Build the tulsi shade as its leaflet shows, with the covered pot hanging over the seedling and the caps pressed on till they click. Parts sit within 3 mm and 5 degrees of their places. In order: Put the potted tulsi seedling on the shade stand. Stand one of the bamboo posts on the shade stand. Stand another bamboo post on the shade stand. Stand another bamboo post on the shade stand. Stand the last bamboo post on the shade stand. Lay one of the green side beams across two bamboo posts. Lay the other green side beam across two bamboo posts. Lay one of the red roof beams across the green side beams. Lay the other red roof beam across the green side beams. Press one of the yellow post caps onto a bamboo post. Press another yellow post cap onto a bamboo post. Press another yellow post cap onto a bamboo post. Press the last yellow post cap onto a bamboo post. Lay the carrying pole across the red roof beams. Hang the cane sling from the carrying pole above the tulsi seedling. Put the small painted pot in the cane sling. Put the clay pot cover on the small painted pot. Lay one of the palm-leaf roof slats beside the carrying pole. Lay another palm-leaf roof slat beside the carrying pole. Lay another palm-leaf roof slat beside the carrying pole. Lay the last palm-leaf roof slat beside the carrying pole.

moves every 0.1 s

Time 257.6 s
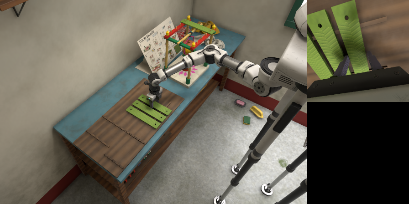C550 R501795493501600502560498580054e584707513

hold
hold
hold
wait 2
R501486501
R503470504
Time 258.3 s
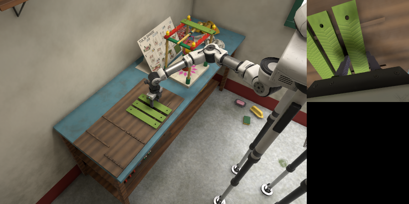C550 R501792493500600502560498580049e585706513

R509457512
R516451520
R522448528
R524448531
R525448532500501499500
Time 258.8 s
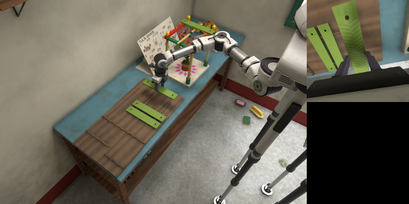C550 R511766505500600502561499580049e597691521

R525448532
R525448532e532476509
R525448532499500500500
R525448532
R525448532
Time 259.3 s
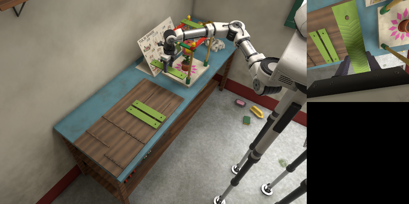C550 R524738522500600501561500579049e613678526

R525448531
R525448532
R524448532
R524449532500501500500
R525451534
